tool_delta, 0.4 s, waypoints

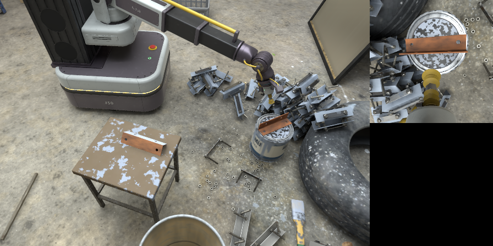R 358 790 782, 36 91 -23, -81 17 -57, 40. Camera 1091, -1 76 65, 100 1 0

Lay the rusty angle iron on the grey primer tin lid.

R492504474508518500500
